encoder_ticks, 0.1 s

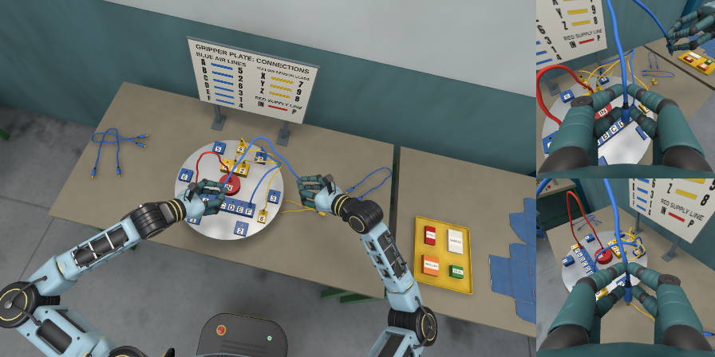R joints 59 44 -44 100 80 -59 84, 597 -93 1101, 50 67 -55, 77 -63 -6, 0, tips 18 -6 132, 19 9 131, -19 15 131, -19 -8 131. L joints 77 75 -72 125 80 -35 104, 530 149 1110, 65 -60 -47, -67 -74 4, 1, tips 19 8 131, 19 -9 131, -19 -11 131, -19 12 131. Torso joints 706. Base. Camera 217 16 1939, 42 0 -91, 15 -99 7
2719,2546,1546,3188,2960,1373,3001,0,18,-6,132,19,9,131,-19,15,131,-19,-8,131,2921,2900,1230,3471,2957,1654,3231,1,19,8,131,19,-9,131,-19,-11,131,-19,12,131,706,0,0,2048

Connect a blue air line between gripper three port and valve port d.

2549,2518,1565,3191,2925,1646,2892,0,18,18,116,19,-26,108,-19,-21,110,-19,25,108,2778,2901,1208,3439,2763,1909,3285,0,19,-16,116,19,26,107,-19,22,109,-19,-23,109,706,0,0,2048
